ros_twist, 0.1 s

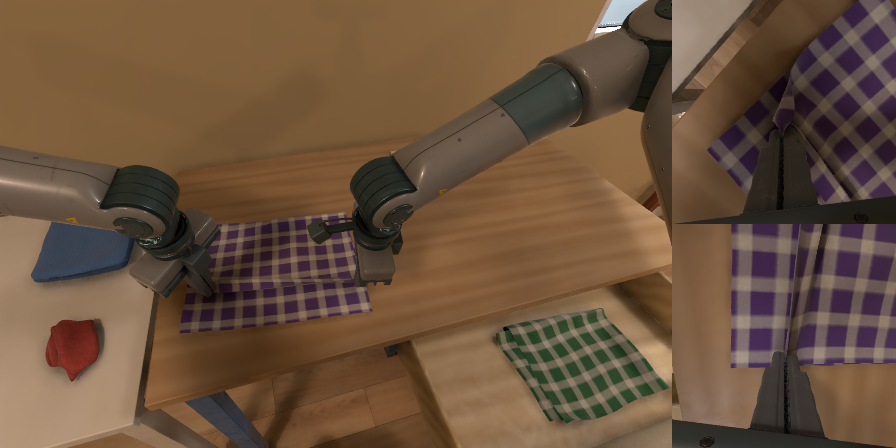R 472 -90 871, 17 3 -98, 98 -3 17, 2. L 482 204 871, 17 3 -98, 85 -51 13, 2. Base. Head -6 46. Camera 136 -7 1378, 69 -7 -72, -10 -100 0

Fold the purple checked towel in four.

right_twist: {linear: {x: -0.016, y: -0.003, z: -0.005}, angular: {x: 0.00, y: 0.00, z: 0.00}}
right_gripper: {position: 0.000}
left_twist: {linear: {x: -0.015, y: -0.003, z: -0.007}, angular: {x: -0.01, y: 0.04, z: -0.05}}
left_gripper: {position: 0.000}
cmd_vel: {linear: {x: 0.000, y: 0.000}, angular: {z: 0.00}}
head: {pan: 0.00, tilt: 0.00}
